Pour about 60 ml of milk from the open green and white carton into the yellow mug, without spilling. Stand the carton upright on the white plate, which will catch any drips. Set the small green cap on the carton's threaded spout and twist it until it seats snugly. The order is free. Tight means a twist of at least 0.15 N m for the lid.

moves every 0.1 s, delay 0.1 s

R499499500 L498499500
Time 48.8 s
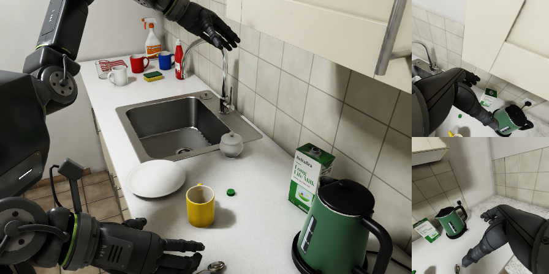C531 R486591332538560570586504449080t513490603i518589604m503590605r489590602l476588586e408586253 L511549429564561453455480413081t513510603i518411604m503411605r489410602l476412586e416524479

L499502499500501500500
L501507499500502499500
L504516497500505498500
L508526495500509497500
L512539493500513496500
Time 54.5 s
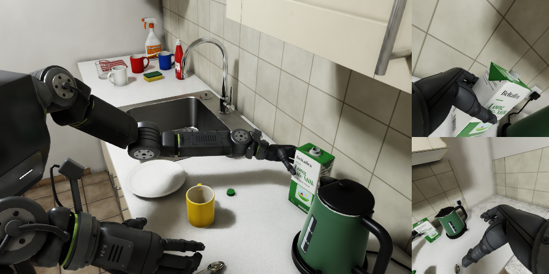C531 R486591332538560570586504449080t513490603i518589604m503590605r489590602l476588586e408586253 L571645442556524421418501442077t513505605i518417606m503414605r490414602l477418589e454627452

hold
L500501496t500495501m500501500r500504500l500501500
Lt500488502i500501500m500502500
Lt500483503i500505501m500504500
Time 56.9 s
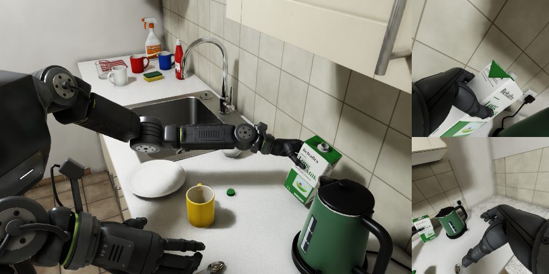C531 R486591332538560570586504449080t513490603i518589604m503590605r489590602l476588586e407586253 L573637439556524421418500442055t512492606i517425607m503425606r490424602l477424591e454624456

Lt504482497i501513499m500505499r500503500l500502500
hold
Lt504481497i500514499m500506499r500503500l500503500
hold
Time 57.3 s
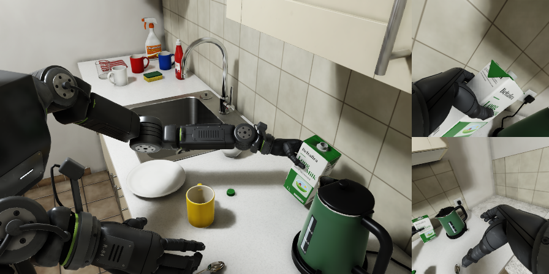C531 R486591332538560570586504449080t513490603i518589604m503590605r489590602l476588586e408586253 L573637439556524421419500442054t512493605i517426606m503425605r490425602l477426591e454624456

hold
hold
L493495497499502501500
L488493494498504503500
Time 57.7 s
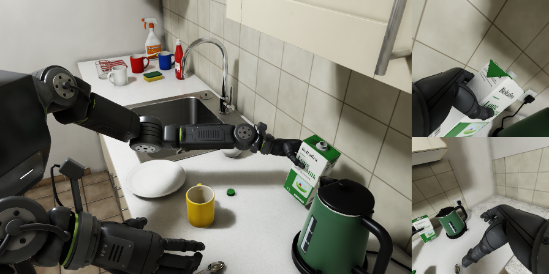C531 R486591332538560570586504449080t513490603i518589604m503590605r489590602l476588586e408586253 L573637439556524421418500442054t513493605i517426606m503426605r490426602l477427591e454624456

L477489489497507506500
L468485484496510508500
L458482478495514511500
L452480475493516513500
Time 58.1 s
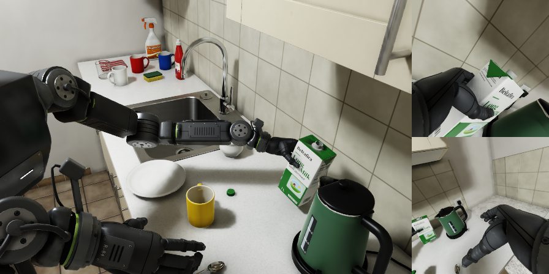C531 R486591332538560570586504450080t513490603i518589604m503590605r489590602l476588586e407586253 L566634435548525416414493449054t513493605i517426606m503426605r490426602l477427591e448622465

L448478473493517515500
L446478473493516515500e479480531
L444477474494514516500
L441477476494511516500
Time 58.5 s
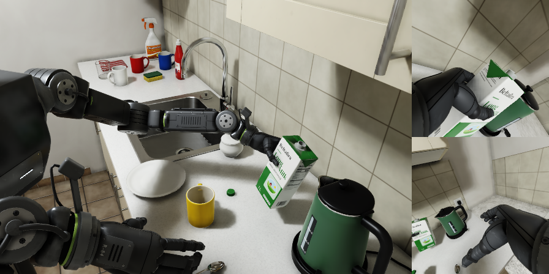C531 R486591332538560570586504450080t513490603i518589604m503590605r489590602l476588586e407586253 L548627426528524407409475466054t512493605i517426606m503426605r490426602l477427591e440615476

L439476478494508517500
L437477480495506518500
L436477480495505519500
L436478481496504518500
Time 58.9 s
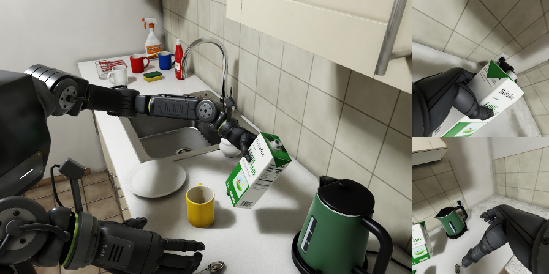C531 R486591332538560570586504450080t513490603i518589604m503590605r489590602l476588586e407586253 L528620418516522404414455476054t512493605i517427606m503426605r490426602l477426591e430607485

L437484485496504517500
L439493491497503514500t504480498i501513500m500505500r500503500l499501501
L441507500497502511500
L443519507498502508500
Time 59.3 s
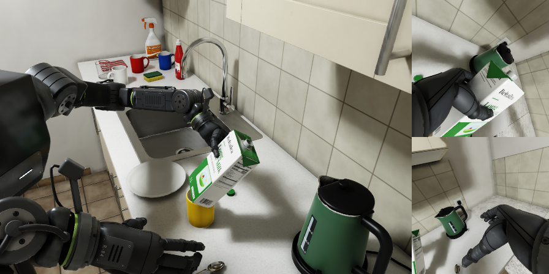C531 R486591332538560570586504450080t513490603i518589604m503590605r489590602l476588586e408586253 L508616414509520402423439481054t511493605i517426606m503426605r490426602l477426591e417609486

L445529513499501506500
L446535517499501504500
L446539519
L448540520499500503500t506480497e435509476
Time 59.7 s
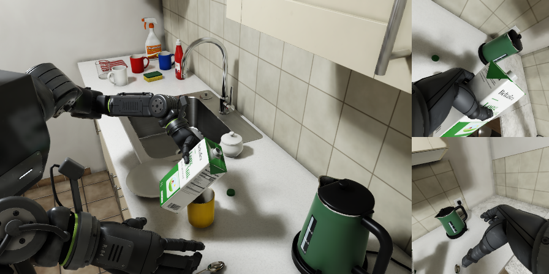C531 R486591332538560570586504450080t513490603i518589604m503590605r489590602l476588586e408586253 L492624417507519402427435482054t511493605i518427606m503426605r490425602l476425592e401613483

L453537518499500505500e445509473
L461533515499500508500e459506477
L473527510498499512500e478506484
L485520506498498517500e495507491
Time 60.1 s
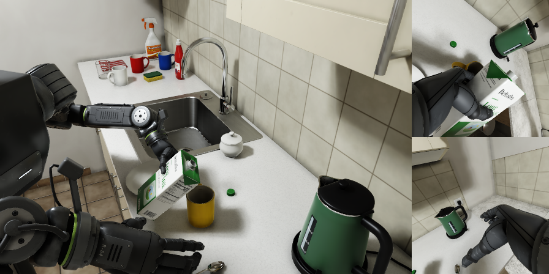C531 R485591332538560570586504449080t513490603i518589604m503590605r489590602l476588586e408586253 L475638423506518402431430483054t511492604i518426606m503425605r490425602l476425592e380617473

L495513503497498520500t507480498i500513499r499503500e510505501
L501507501497498522500
L501502499497498521500
L500500498497498519500
